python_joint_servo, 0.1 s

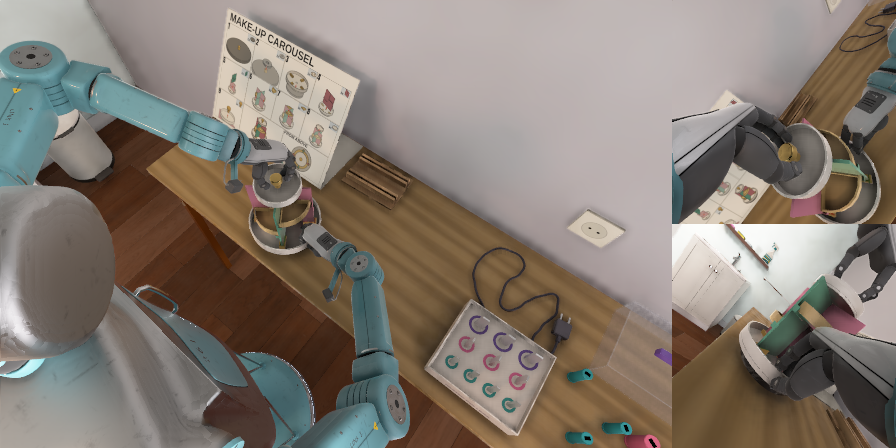R joints 40 13 -59 64 103 -38 -78, 456 67 45, 8 46 -88, 15 87 47, 1, tips 15 36 124, 24 52 126, 6 52 124. L joints 93 49 -102 121 48 -63 70, 468 157 228, -1 0 -100, -97 25 0, 32, tips 15 -23 125, 24 -71 125, 6 -70 125. Torso joints 387. Base. Camera 172 -249 923, 37 29 -88, 63 -78 1
right.servo_j([0.690, 0.222, -1.029, 1.116, 1.790, -0.668, -1.367])
right.gripper.move(0.001)
right.move_thumb(0.015, 0.036, 0.124)
right.move_index(0.024, 0.052, 0.126)
right.move_middle(0.006, 0.052, 0.124)
left.servo_j([1.623, 0.860, -1.776, 2.115, 0.841, -1.094, 1.215])
left.gripper.move(0.032)
left.move_thumb(0.015, -0.023, 0.125)
left.move_index(0.024, -0.071, 0.125)
left.move_middle(0.006, -0.070, 0.125)
torso.move(0.387)
base.move(0.000, 0.000, 0.000)

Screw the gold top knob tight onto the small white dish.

right.servo_j([0.688, 0.222, -1.027, 1.115, 1.793, -0.668, -1.371])
right.gripper.move(0.000)
right.move_thumb(0.016, 0.048, 0.120)
right.move_index(0.023, 0.046, 0.123)
right.move_middle(0.005, 0.045, 0.120)
left.servo_j([1.569, 0.713, -1.713, 2.102, 0.783, -1.493, 1.698])
left.move_middle(0.006, -0.071, 0.125)
